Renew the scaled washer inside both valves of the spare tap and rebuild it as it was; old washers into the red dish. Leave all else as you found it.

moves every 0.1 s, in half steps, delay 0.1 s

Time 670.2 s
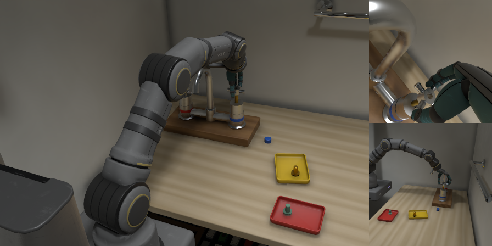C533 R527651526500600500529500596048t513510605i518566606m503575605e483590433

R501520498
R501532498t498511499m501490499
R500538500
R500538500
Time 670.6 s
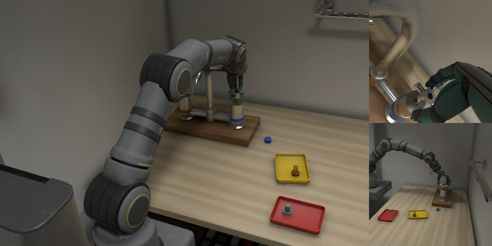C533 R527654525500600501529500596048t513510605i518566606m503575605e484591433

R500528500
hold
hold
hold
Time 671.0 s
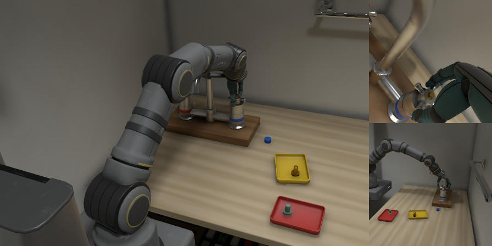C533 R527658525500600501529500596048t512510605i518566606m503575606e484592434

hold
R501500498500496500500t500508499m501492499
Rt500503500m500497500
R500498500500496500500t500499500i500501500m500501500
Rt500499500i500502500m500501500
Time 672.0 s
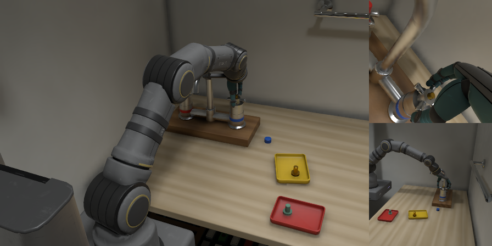C533 R527658525499600501527500596055t512506605i518570606m503579606e485592434

R533466503500492500500m500499500
R564490499500480500500m500497500
R590520491500472500500m500496500
R601552472500464500500
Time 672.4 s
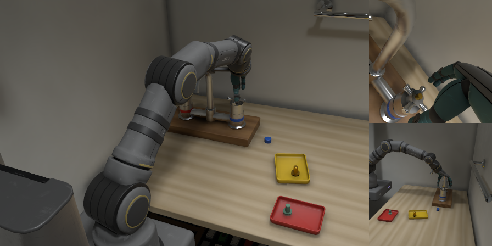C533 R531653526500600500524500597068t512500605i518579606m503582606e487594434

R598574450500464500500
R578586428500464500500
R559594417500466500500
R536600428500472500500
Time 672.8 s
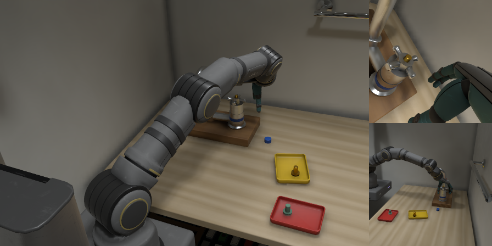C533 R546663520500600500505500600067t512500605i518579606m503579606e499605433

R521600446500480500500
R509586469
R503566484
R499540496
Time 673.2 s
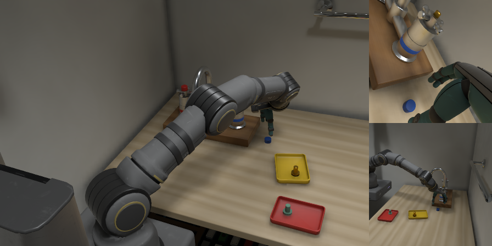C533 R551678510500600500493500600067t512500605i518579606m503579606e506609429

hold
hold
hold
hold
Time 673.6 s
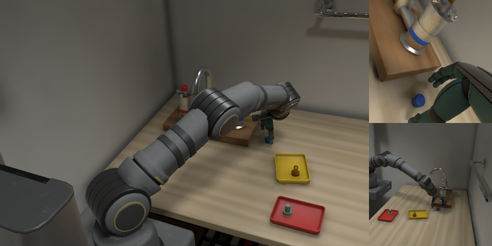C533 R551683510500600500492500600067t512500605i518579606m503579606e507611429

R502512501t501502500m500498500
R501526503t501507500i500494500m500492500
R501532503t500511500i500490500m500488500
R499530502t500511500m500488500
R500518500t500511500i500491500m500488500
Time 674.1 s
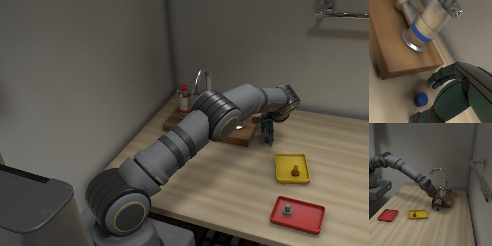C533 R551686510500600500492500600056t513505605i518574606m503573606e507613429

Rt500510500i500490500m500487500
Rt500510500i500489500m500487500
Rt500510500i500487500m500488500
Rt500511499i500487499m500494499
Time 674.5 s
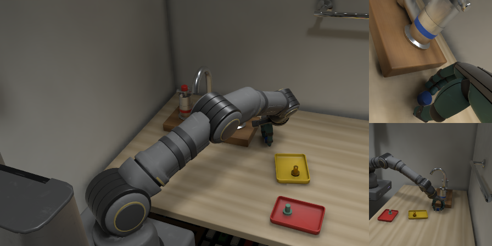C533 R551688510500600500492500600031t513517605i518563606m503558606e507614429

Rt500507499i500491499m500496499
Rt500501499i500497499
Rt500505498i500497498m500495498
R500500500t501510497i499494498m500494498
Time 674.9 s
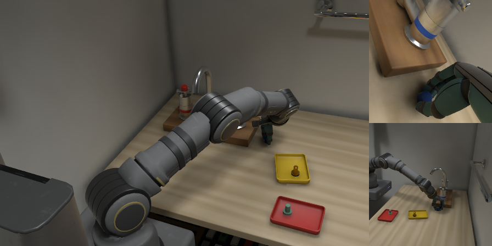C533 R551688510500600500492500600017t513523605i518554606m503552606e507614429

R500488500t501513497i499493498m500494498
R500472500
R500444500t501513496i500493498m501494498
R500418500
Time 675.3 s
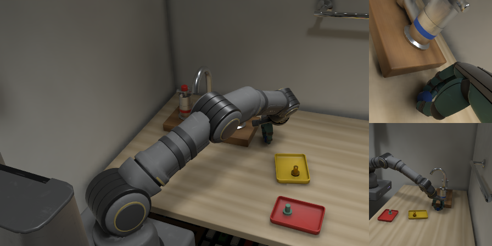C533 R551687510500600500492500600015t513524604i517553605m503551605e507614429

R500398500
R497390501
R487386508
R470386519
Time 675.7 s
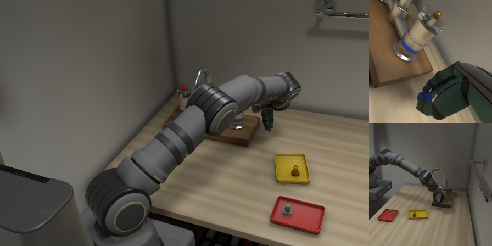C533 R551674510500600500492500600015t513525604i518552605m504551605e505608428

R447392536t500512497m500493497
R427400551
R408420563
R401442569
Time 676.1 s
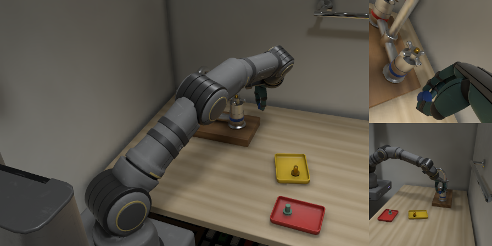C533 R545657514500600500492500600015t513524604i518552605m503551605e500601429

R411472560
R430496548
R458506528
hold
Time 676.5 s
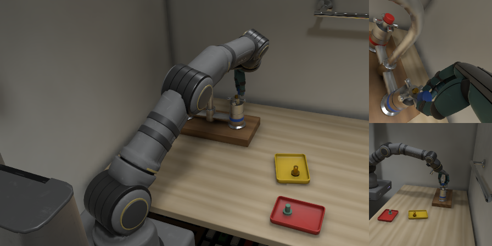C533 R531650524500600500492500600015t513524604i518552605m503551605e493598433

hold
hold
hold
hold
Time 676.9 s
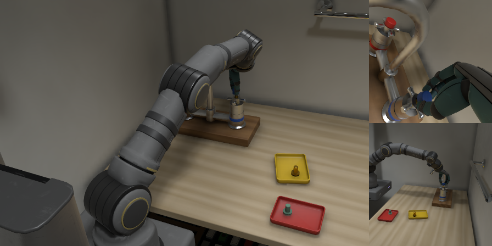C533 R528651526500600500492500600015t513524604i518552605m503551605e492598434

R501504503495500496500
R502506505490500492500
R502510505
R501510503494500494500t499512496i499494498
R500514500
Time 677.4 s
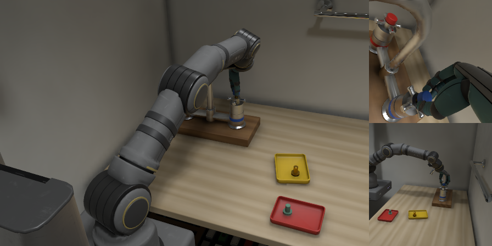C533 R528652526503600496492504600015t513524604i518552605m503551605e492599435

R500516500
hold
hold
hold
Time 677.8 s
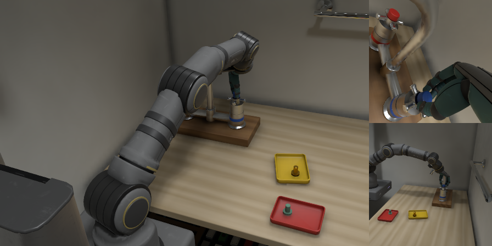C533 R528654526504600495492505600015t512524604i518552605m503551605e491599436

hold
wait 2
R503500499500498500500t500506499i500497500m500497499
R503500499500496500500t500499500i500499500m500499500
Ri500501500m500501500
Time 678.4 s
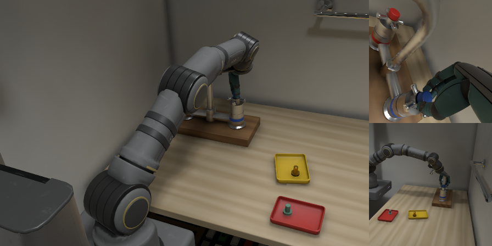C533 R528655526504600495492505600015t512523604i518552605m503551605e491599436

Rt500499500i500502500m500502500
Rt500499500i500503500m500503500
R500498500t500498500i500503500m500503500
R500490500500502500500t500494500i500506500m500509500
R499478502500504500500t500495500
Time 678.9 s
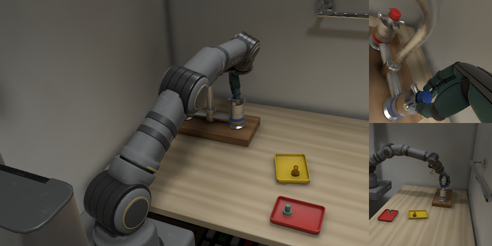C533 R529655526504600495490505599020t513521604i518555605m503554605e492600436

R499464508502504501500t500497500m501506500
R500460517505502504500i500502500
R501474526509500505500
R501492532510500508500
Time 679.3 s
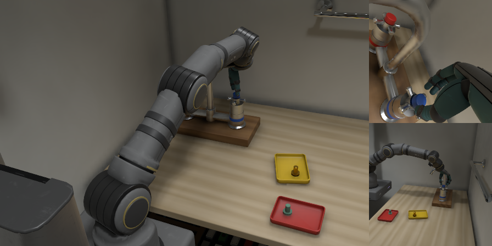C533 R528651527504600496492504600031t513517604i518560605m503561605e491600436

R501502526
hold
hold
R499500502
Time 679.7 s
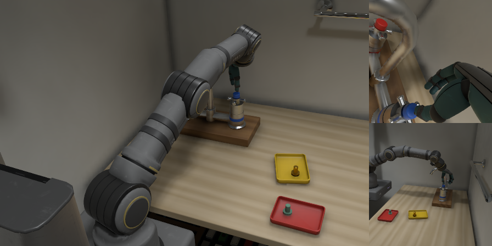C533 R528650532500600500492500600031t513517604i518561605m504561605e492605439

hold
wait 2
R500504500
R502508501
R502514501
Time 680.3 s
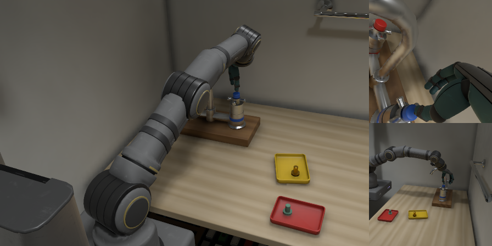C533 R528650532500600500492500600031t513517604i518561605m504561605e492605439

R500516500
R500518500
R500520500
R500524500
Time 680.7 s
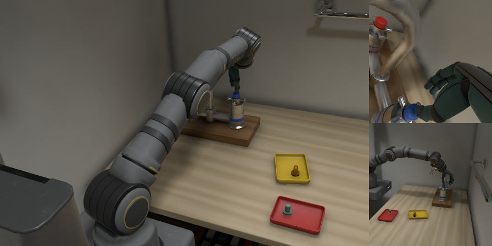C533 R528651532500600500492500600031t512517604i518561605m504561605e493605439

R501526503t501500501
R501526503
hold
hold
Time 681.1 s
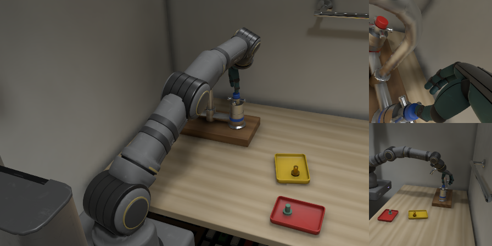C533 R528652532501600500492500600030t512518604i518561605m504561605e493605439

R503530503
R503534503
hold
R501536503
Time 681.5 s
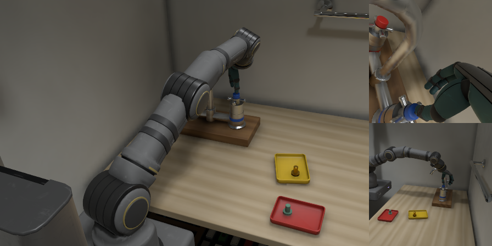C533 R528652532501600500492500600030t512518604i518561605m504561605e492605440

Rt502499501
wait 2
Rt503498501
R503532503t503495501i500503500m500503500
R503520503t503489501i500508500m500507500
R502502505t504487501i500507500
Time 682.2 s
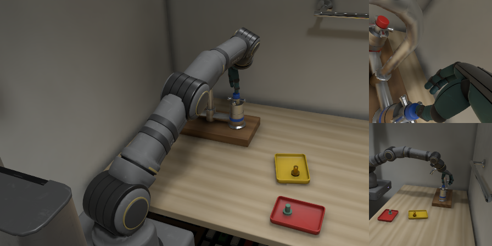C533 R528652532501600500492500600031t512518604i518562605m504562605e492605440

R497470503501502503500t504486501
R489434500502508501500t504486501
R472398507503520499500
R453380513503532499500t499501500
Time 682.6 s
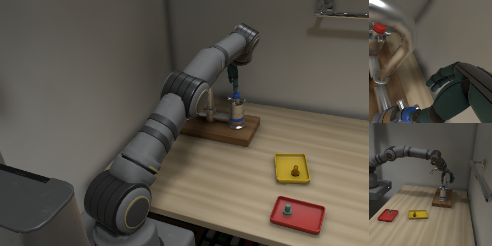C533 R527647532500600500494500600050t515505605i518568605m504568606e492605439

R434378519502542501500t498505500
R421380519502548501500
R417398520500552500500t498504500
R414424521500554500500
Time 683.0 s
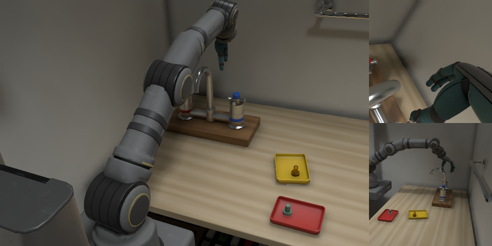C533 R517629535500600500515500599047t514509605i518568605m504568606e484597439

R418478528500554500500
R420528535502554501500
R421574538502554501500
R420600535500554500500
